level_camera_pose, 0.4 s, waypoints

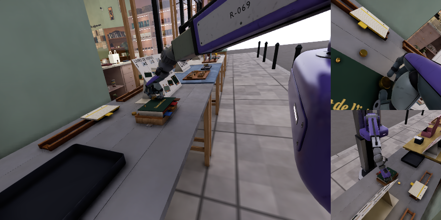R -85 243 740, 1 100 -2, -85 2 52, 15, tips 17 23 104, 17 71 105, 7 35 84, -8 31 78, -18 32 69. Base. Camera 1107, -5 39 92, 99 12 0
R479561435501600498415502552015t500500500i500500500m500500500r500500500l500500500 B500500500

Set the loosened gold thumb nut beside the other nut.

R479561434500600499474501597015t499499500m500501503l500501502
